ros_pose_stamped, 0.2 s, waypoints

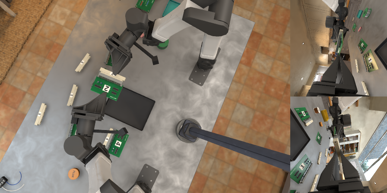R 343 -49 173, 15 99 0, -2 0 100, 10. L 339 41 170, 33 -94 1, 2 0 -100, 1. Camera 164 73 866, 7 -14 -99, -88 -47 0
right_pose: {position: {x: 0.3425, y: -0.0490, z: 0.1726}, orientation: {x: 0.045, y: 0.706, z: 0.704, w: 0.060}}
right_gripper: {position: 0.0100}
left_pose: {position: {x: 0.3391, y: 0.0410, z: 0.1698}, orientation: {x: -0.114, y: 0.696, z: -0.698, w: 0.126}}
left_gripper: {position: 0.0007}

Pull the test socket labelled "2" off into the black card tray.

right_pose: {position: {x: 0.3586, y: -0.0665, z: 0.1720}, orientation: {x: 0.071, y: 0.704, z: 0.702, w: 0.086}}
right_gripper: {position: 0.0000}
left_pose: {position: {x: 0.3471, y: 0.0547, z: 0.1696}, orientation: {x: -0.129, y: 0.695, z: -0.694, w: 0.138}}
left_gripper: {position: 0.0000}
